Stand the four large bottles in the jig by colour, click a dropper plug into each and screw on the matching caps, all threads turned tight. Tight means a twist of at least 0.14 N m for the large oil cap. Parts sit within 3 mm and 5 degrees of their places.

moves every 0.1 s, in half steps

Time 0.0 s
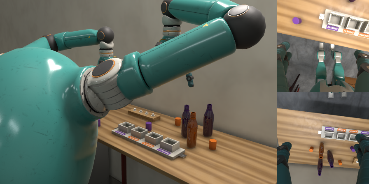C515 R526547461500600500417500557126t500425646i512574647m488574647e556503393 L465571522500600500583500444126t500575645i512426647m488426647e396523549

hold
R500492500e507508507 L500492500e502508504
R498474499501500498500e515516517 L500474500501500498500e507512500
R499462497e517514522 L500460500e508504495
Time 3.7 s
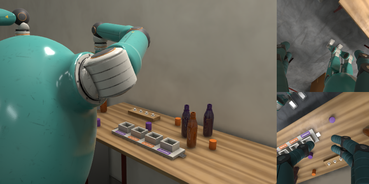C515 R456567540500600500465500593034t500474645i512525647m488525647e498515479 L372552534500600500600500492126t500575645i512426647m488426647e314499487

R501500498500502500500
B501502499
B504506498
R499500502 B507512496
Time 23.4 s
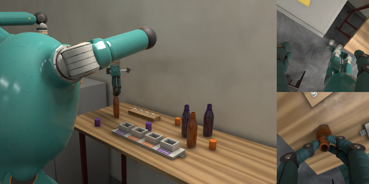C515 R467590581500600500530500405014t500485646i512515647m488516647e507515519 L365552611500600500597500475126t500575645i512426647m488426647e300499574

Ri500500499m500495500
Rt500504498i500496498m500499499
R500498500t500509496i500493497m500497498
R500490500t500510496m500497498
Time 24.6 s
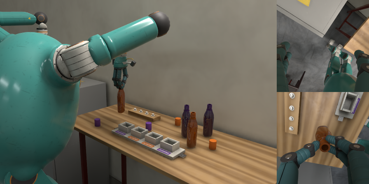C515 R478576558500600501446501416010t500487645i512513647m488515646e517501498 L365552611500600500597500475126t500575645i512426647m488426647e300499574

R542490411499600502500e529476412
R542490411499602502500e527476406
R542490411499602502500e521482402
R543490413498600499500e514480403
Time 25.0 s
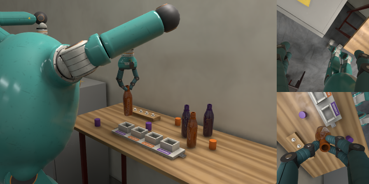C515 R487574538500600501403500475010t500487645i512513647m488515646e523496478 L365552611500600500597500475126t500575645i512426647m488426647e300499574

R542496411497600501500e511492400
R541492412500600500500e505496394
R541498412499598502500e500504396
R536504421497586501500
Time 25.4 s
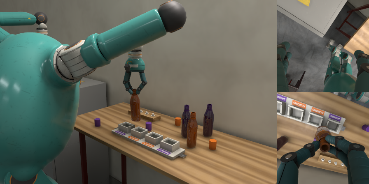C515 R496573520500600501411499545010t500487645i512513647m488515646e525496455 L365552611500600500597500475126t500575645i512426647m488426647e300499574

R531508437498572499500
R518516460498546499500
R510518480500524500500
R503512495
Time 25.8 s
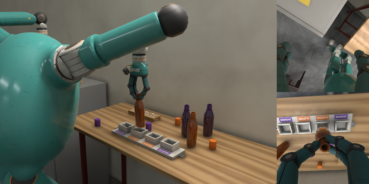C515 R499576512500600501428500570010t500487645i512513647m488515646e524499443 L365552611500600500597500475126t500575645i512426647m488426647e300499574

hold
hold
hold
R497508498
R492518497
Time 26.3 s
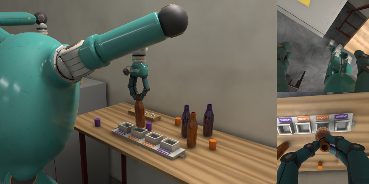C515 R499577512500600501428500570010t500487645i512513647m488515646e524499443 L365552611500600500597500475126t500575645i512426647m488426647e300499574

R494526498
R502528501
R507530500
R512532500
